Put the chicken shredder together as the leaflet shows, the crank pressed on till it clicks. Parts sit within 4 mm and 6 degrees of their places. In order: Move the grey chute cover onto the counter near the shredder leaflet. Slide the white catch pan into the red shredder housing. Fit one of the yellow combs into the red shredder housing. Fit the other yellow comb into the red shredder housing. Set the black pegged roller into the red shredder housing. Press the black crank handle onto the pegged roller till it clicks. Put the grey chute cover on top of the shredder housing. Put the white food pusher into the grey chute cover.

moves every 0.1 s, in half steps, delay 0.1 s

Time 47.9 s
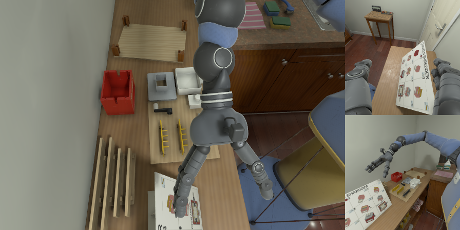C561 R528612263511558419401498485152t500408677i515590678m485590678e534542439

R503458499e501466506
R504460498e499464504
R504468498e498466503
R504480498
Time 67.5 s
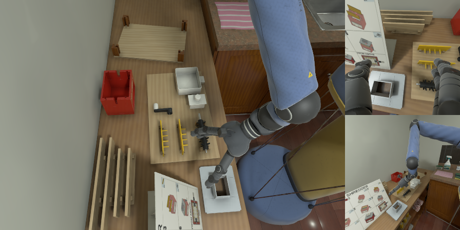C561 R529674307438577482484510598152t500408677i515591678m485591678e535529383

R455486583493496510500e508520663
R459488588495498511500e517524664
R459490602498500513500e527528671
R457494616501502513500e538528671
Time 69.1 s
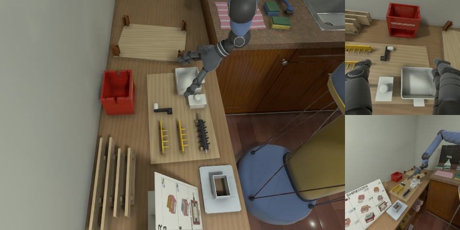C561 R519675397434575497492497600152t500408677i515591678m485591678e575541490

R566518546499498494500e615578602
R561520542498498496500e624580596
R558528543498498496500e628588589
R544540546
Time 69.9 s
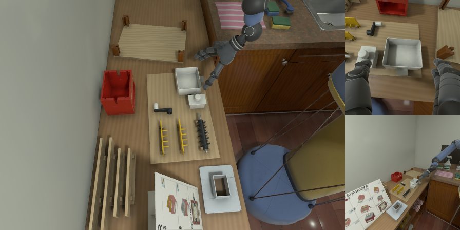C561 R539689415438578494490500599152t500408677i515591678m485591678e615570521

R498504496e522520507
hold
hold
hold
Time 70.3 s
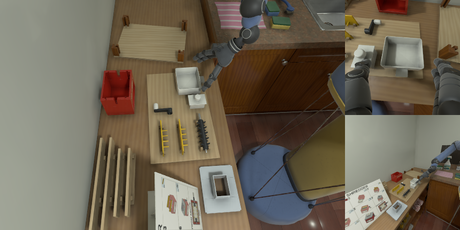C561 R538691415438578494490500599152t500408677i515591678m485591678e616574521

hold
hold
hold
R502496497
R501496496
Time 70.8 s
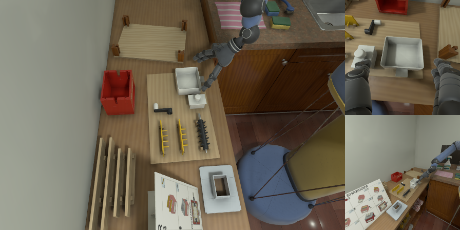C561 R538691415438578494490500599152t500408677i515591678m485591678e616574521

R501496496
hold
hold
R499504497t500505500i500495500m500495500
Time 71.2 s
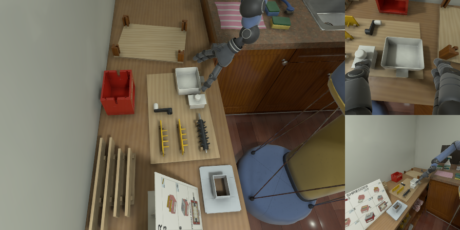C561 R538691415438578494490500599152t500408677i515591678m485591678e616573521

R497514498e503512502
R491524499500502500500t500504500i500496500m500496500e503524499
R489528498t500504500i500496500m500496500e503530499
R488530497i500496500m500496500e499528497
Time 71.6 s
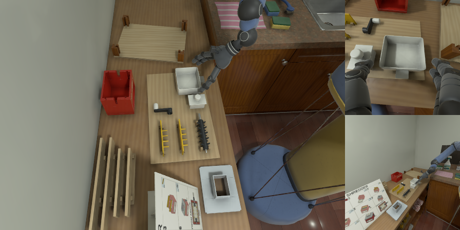C561 R536695415438579494491500600149t500413677i515585678m485585679e614575520

R486530496t500503500i500496500m500496500e499528497
R489524498t500503499i500496499m500497499e504524501
R494518498i500496499m500497499e506518502
R498510496t500503500i500496500m500496500e508514503
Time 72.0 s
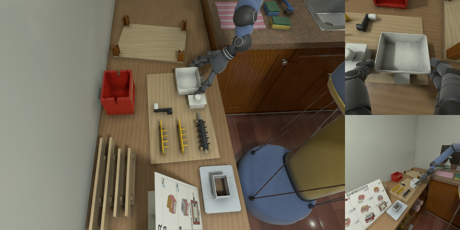C561 R533702415438579494491500600139t500418677i515579678m485579678e612581519

R499502497t500503500i500495500m500495500e513512506
R501500498t500504500i500494500m500495500e512508503
Rt500500501i500499500m500499500e509504504
Rt500513503i500491502m500491502
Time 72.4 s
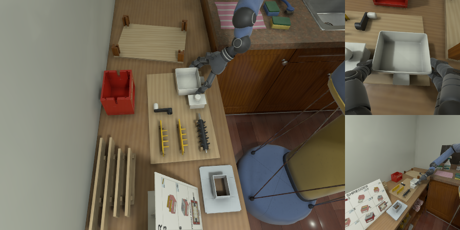C561 R533703415438578494491500600133t500420676i515575678m485576678e612583519

Rt500527504i500481503m500481503
Rt500537503i500472503m500473503
Rt500534502m500472503
Rt500535501i500469502m500470502
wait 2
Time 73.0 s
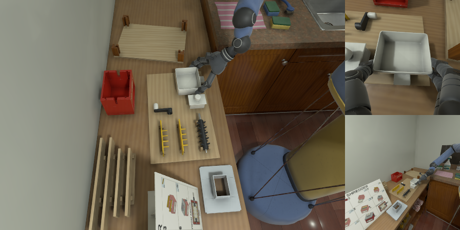C561 R533703415438578494491500600130t500424677i515576678m485576678e612583519

hold
R501476498e520500506
R497454498e526498508
R473430497501500496500e503488502
R443420496503502492500e464472486
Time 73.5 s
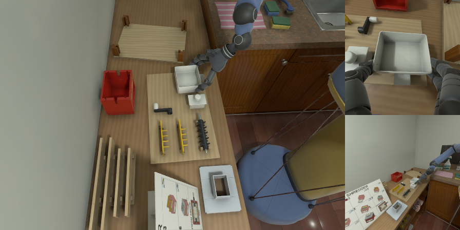C561 R532697415438579494490500600130t500423677i515576678m485576678e615583520

R405424492503504488500e422458466
R382438480503504485500
R383446452503502481500e376478433
R397446423503502478500e367494418
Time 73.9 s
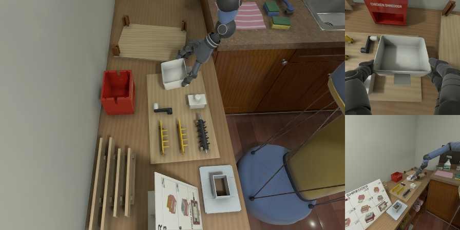C561 R512684413445584495492500600130t500423677i515576678m485576678e601576514

R412468408503502478500
R417490407503502478500
R431526431503502481500
R444548458502502487500
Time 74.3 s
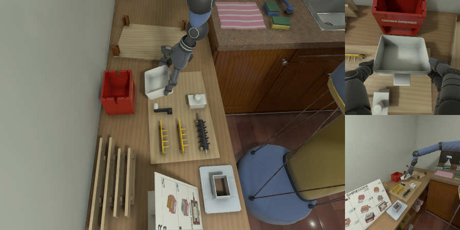C561 R494680395460592496492501600130t500423677i515575678m485575678e574574496

R462552485
R476534496500500500500
R489516498
R497504498
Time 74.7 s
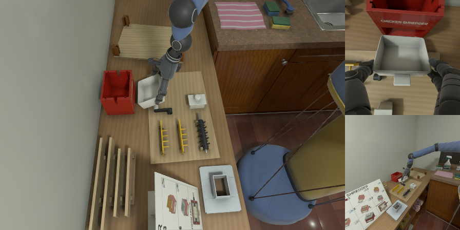C561 R486690392465593497493500600130t500423677i515575678m485575678e565578486

R499500497500500500500
R501498498
hold
hold
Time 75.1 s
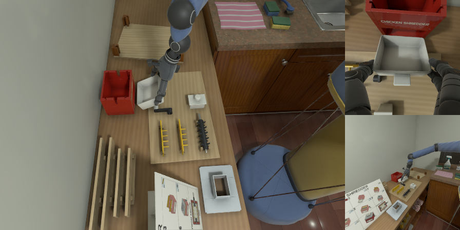C561 R486691391465594497493500600130t500423677i515575678m485575678e564578485

hold
hold
hold
R503496499
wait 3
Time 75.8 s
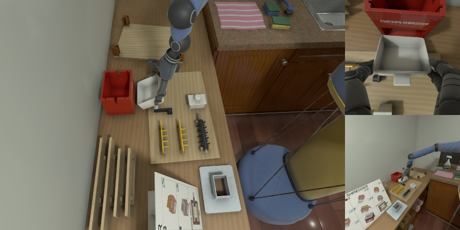C561 R486691392465593497493501600130t500423677i515575678m485575678e564578486

R501498498501500506500e503500502
R499502497502502511500e502502504
R499504497503502514500
R498506496502502516500
R497504498503500517500
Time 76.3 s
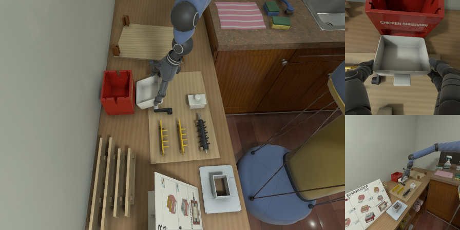C561 R485692392459591499494499600130t500423677i515575678m485575678e564578486

R498506496503500517500
R498504496502502516500
R495504497502502516500
R492504497501500513500
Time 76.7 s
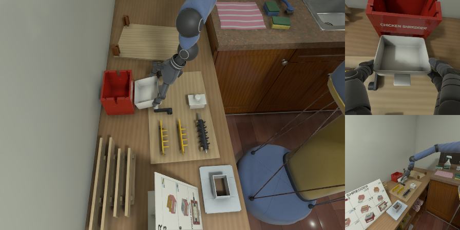C561 R484693392449586501495496600130t500423677i515575678m485575678e565581487

R488504497500500512500
R485502497501500510500
R487500498500500507500
R492498497499500504500
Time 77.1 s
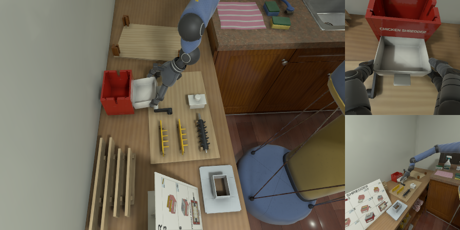C561 R481695391443582501496495600130t500423677i515575678m485575678e566583487

hold
hold
hold
R492504497500500507500
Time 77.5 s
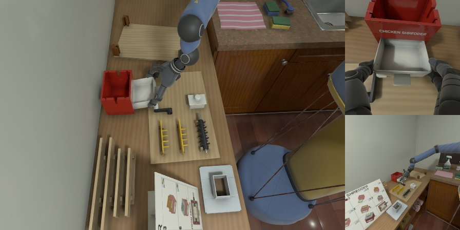C561 R479695391442581501496496600130t500423677i515575678m485575678e566584487

R483510496500500514500
R482514495500500519500
R483514496498498521500
R478512497498498521500
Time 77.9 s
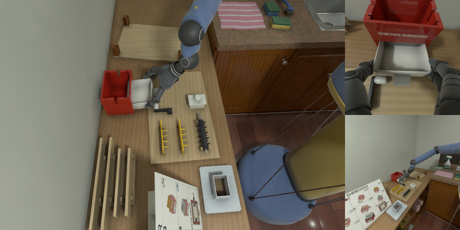C561 R475698391435576501497496600130t500423677i515575678m485575678e566587487

R468510498498500518500
R462506496498500513500
R464504496
R479498496
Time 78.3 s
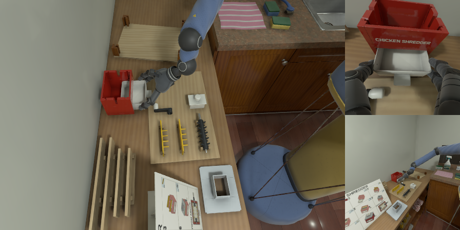C561 R468700391427569501497496600130t500423677i515575678m485575678e567591488

hold
R501494498
hold
hold
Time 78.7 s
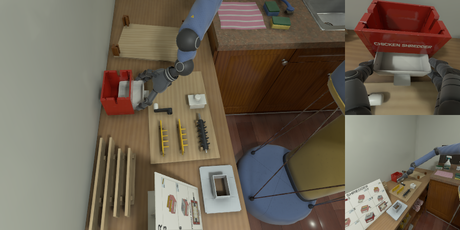C561 R466700390427568500497496600130t500423677i515575678m485575678e567592487

hold
hold
R502496497
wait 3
R501498498t500517502i500484502m500485502
Rt500501500i500500501m500500501
Rt500499500i500502500m500502500
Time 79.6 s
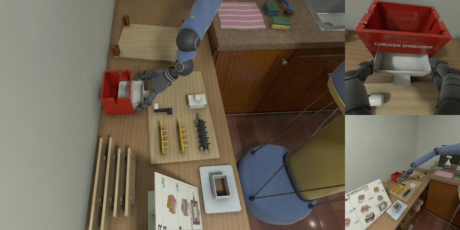C561 R466700390427568500497496600130t500423677i515576678m485576678e567592487

Rt500498500i500503500m500503500
Rt500497500i500503500m500503500
Rt500494500i500506500m500506500
Rm500504500
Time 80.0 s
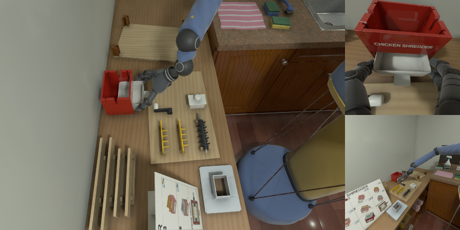C561 R466700390427568500497496600139t500419676i515580678m485580678e567592487

Ri500502500
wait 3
R504496498
hold
R506496499
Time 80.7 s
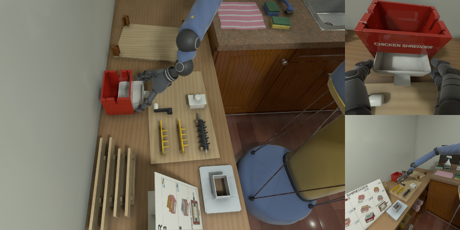C561 R466700390427568500497496600147t500415676i515584678m485583678e567592487

R514496500e503498502
R531496501e508494510
R540496512499500497500
R544496531498498489500
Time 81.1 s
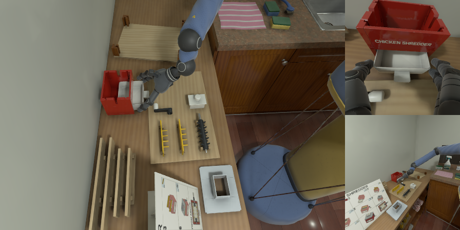C561 R469700390427568500497496600147t500415676i515584678m485583678e567591488

R531498551498496482500
R509498559497496479500
R484498549498498482500t500502501
R472496525498498489500
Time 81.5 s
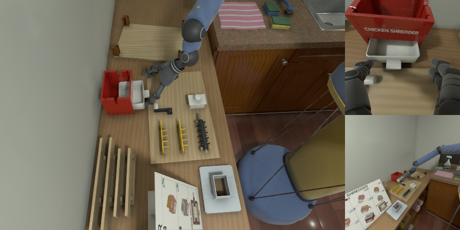C561 R475701399434575497494498600147t500414676i515584678m485583678e574588495

R466496504
R466496497501500498500
R467496495
R468496498
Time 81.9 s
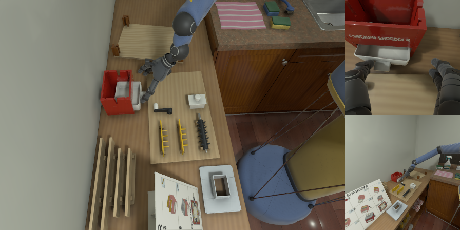C561 R468701403438579496493500600146t500415677i515584678m485583678e573587494

R470496495
R473496497
R481496497
hold
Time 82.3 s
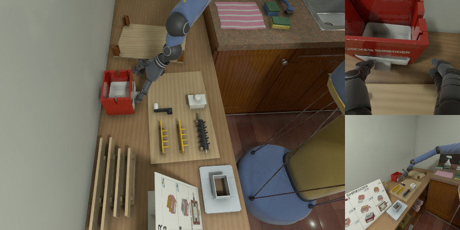C561 R461701402438579496493500600146t500415677i515584678m485583678e570587491

hold
hold
R508490496e498494496
R520482494
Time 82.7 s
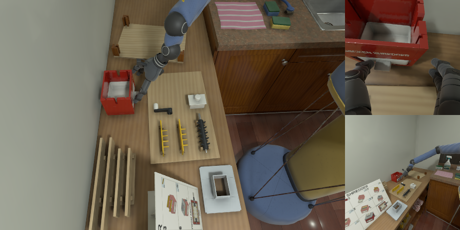C561 R461701402439579496492499600146t500415677i515584678m485583678e570587491

R532478495
R537476498
R530480498
R517490497
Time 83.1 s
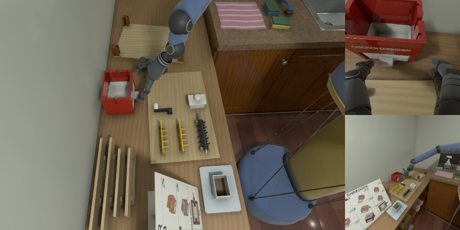C561 R466697402438578496493499600146t500415677i515584678m485583678e572585493

hold
hold
hold
R520486499498502499500t500508500i500491500m500491500
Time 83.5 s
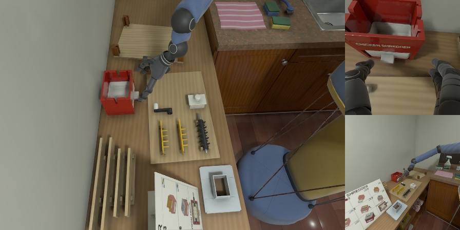C561 R467697402438579496493500600146t500415677i515584678m485583678e572585493

R539472499495506497500t500511500i500487500m500488500
R564456490489518495500t500510500i500488500m500488500
R579446478483530493500t500507500i500488500m500488500
R581446450476540493500t500505499i500488500m500488500
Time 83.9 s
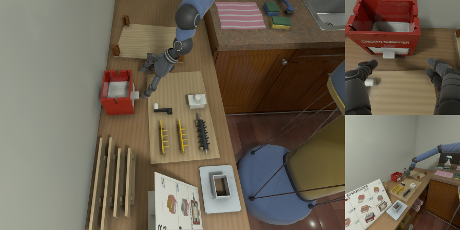C561 R475692401440580496499504600124t500426677i515572678m485572678e575583496

R570454426469546492500t500505499i500488500m500488500
R555466412467548488500t500507499i500488500m500488500
R543474409468550484500t500508500i500488500m500488500
R537480404467550481500t500509500i500488500m500488500
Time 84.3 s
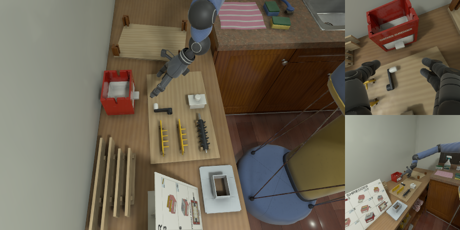C561 R489683389443582497529524593102t500433676i515557678m485558678e570582492

R532482401470552473500t500510500i500488500m500488500
R529484402473554465500t500510500i500488500m500488500
R529486397477558459500t500509500i500488500m500488500e422482396
R532490394480560454500t500511500i500488500m500488500e423452385
